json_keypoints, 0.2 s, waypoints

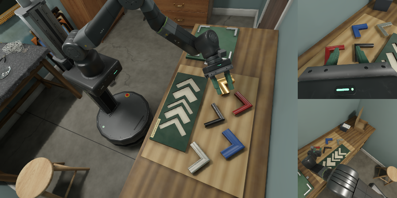R 798 135 978, 64 -52 -57, -61 -79 4, 47. Base. Camera 834 -325 1599, -42 36 -83, 83 53 -19
{"arm": {"points": [721.7, 197.7, 1046.0, 818.7, 161.8, 976.5, 777.6, 108.6, 979.2]}, "base": [0.0, 0.0, 0.000]}

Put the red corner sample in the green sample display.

{"arm": {"points": [757.8, 224.4, 1036.5, 855.7, 195.4, 965.0, 816.9, 140.4, 966.0]}, "base": [0.0, -0.1, 0.000]}
